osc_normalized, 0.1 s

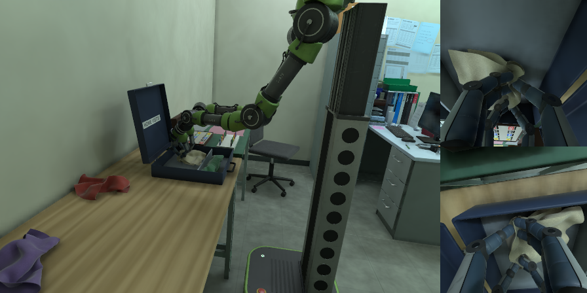R 628 -149 861, 0 5 -100, -100 5 0, 0, tips 0 -7 144, 12 9 146, -12 11 147. L 629 -62 863, 0 -27 -96, 100 0 0, 0, tips 0 6 144, 12 -9 143, -12 -7 145. Base. Camera 220 1230 1356, 15 -94 -31, -98 -17 5

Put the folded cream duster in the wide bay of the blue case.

[0.007, -0.001, -0.013, 0.000, 0.000, 0.000, 1.00, 0.000, 0.000, 0.000, 0.000, 0.000, 0.000, 0.000, 0.000, 0.000, -0.002, 0.000, -0.017, 0.000, 0.000, 0.000, 1.00, 0.000, 0.000, 0.000, 0.000, 0.000, 0.000, 0.000, 0.000, 0.000, 0.000, 0.000, 0.000]
